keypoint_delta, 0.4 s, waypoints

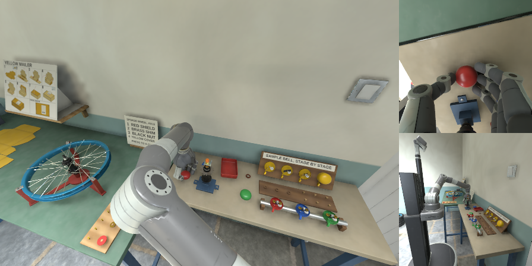R -79 709 544, -1 100 0, 51 0 86, 46, tips 0 -33 176, 30 28 177, 0 36 179, -30 28 177. Base. Camera 734, 0 62 78, 100 0 0

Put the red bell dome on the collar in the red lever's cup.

R499460473511500510488499488t500505499i500502500m500493499r500501500 B500500500
